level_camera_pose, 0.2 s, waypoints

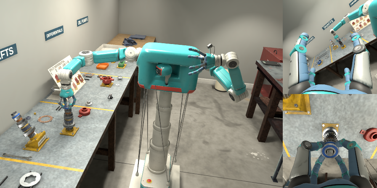R -422 762 1353, 0 100 -1, 79 0 62, 39, tips 0 -26 121, 27 0 121, 0 27 121, -26 0 121. L 291 391 1256, -98 14 12, 11 -12 99, 126, tips 0 73 123, 73 0 123, 0 -73 123, -73 0 123. Base. Camera 957, 3 43 90, 100 -6 0
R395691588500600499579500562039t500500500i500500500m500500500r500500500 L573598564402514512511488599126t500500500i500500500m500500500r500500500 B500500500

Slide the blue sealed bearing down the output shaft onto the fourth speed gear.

R395693588500600499579500562025t500529482i458500468m501458468r540501472
